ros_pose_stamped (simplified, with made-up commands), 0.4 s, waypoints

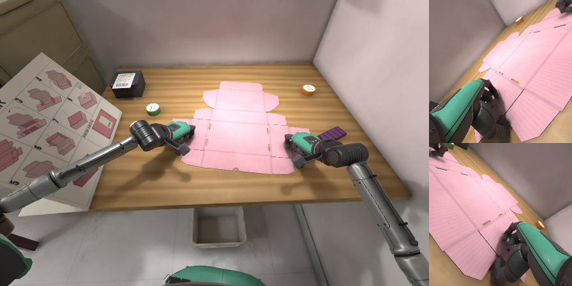R 533 -186 -1, 15 5 -99, 92 36 16, 24, tips 15 20 106, 17 74 107, 6 44 74, -10 40 66, -21 39 60. L 530 182 0, 16 -4 -99, -93 32 -16, 25, tips 15 -19 106, 16 -74 108, 6 -43 74, -10 -40 66, -21 -39 60. Base. Head 8 45. Camera 118 12 528, 63 10 -77, 15 -99 -1
right_pose: {position: {x: 0.5332, y: -0.1861, z: -0.0006}, orientation: {x: 0.562, y: 0.823, z: 0.063, w: 0.048}}
right_gripper: {position: 0.0240}
right_thumb: {thumb_x: 0.0153, thumb_y: 0.0200, thumb_z: 0.1058}
right_index: {index_x: 0.0167, index_y: 0.0743, index_z: 0.1075}
right_middle: {middle_x: 0.0063, middle_y: 0.0436, middle_z: 0.0741}
right_ring: {ring_x: -0.0097, ring_y: 0.0400, ring_z: 0.0660}
right_little: {little_x: -0.0214, little_y: 0.0388, little_z: 0.0596}
left_pose: {position: {x: 0.5299, y: 0.1822, z: -0.0001}, orientation: {x: -0.578, y: 0.812, z: -0.063, w: 0.052}}
left_gripper: {position: 0.0246}
left_thumb: {thumb_x: 0.0151, thumb_y: -0.0194, thumb_z: 0.1062}
left_index: {index_x: 0.0164, index_y: -0.0745, index_z: 0.1075}
left_middle: {middle_x: 0.0062, middle_y: -0.0433, middle_z: 0.0743}
left_ring: {ring_x: -0.0099, ring_y: -0.0404, ring_z: 0.0661}
left_little: {little_x: -0.0215, little_y: -0.0392, little_z: 0.0598}
base: {forward: 0.0000, left: 0.0000, turn_left: 0.000}
head: {pan: 0.148, tilt: 0.788}

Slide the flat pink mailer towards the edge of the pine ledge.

right_pose: {position: {x: 0.4730, y: -0.1885, z: -0.0036}, orientation: {x: 0.566, y: 0.821, z: 0.066, w: 0.046}}
right_gripper: {position: 0.0261}
right_thumb: {thumb_x: 0.0209, thumb_y: 0.0183, thumb_z: 0.1064}
right_index: {index_x: 0.0168, index_y: 0.0743, index_z: 0.1072}
right_middle: {middle_x: 0.0063, middle_y: 0.0436, middle_z: 0.0742}
right_ring: {ring_x: -0.0097, ring_y: 0.0400, ring_z: 0.0662}
right_little: {little_x: -0.0212, little_y: 0.0387, little_z: 0.0599}
left_pose: {position: {x: 0.4719, y: 0.1722, z: -0.0033}, orientation: {x: -0.574, y: 0.815, z: -0.063, w: 0.051}}
left_gripper: {position: 0.0262}
left_thumb: {thumb_x: 0.0224, thumb_y: -0.0182, thumb_z: 0.1074}
left_index: {index_x: 0.0163, index_y: -0.0739, index_z: 0.1074}
left_middle: {middle_x: 0.0064, middle_y: -0.0434, middle_z: 0.0745}
left_ring: {ring_x: -0.0100, ring_y: -0.0407, ring_z: 0.0661}
left_little: {little_x: -0.0211, little_y: -0.0385, little_z: 0.0593}
base: {forward: 0.0001, left: 0.0000, turn_left: 0.000}
head: {pan: 0.146, tilt: 0.787}
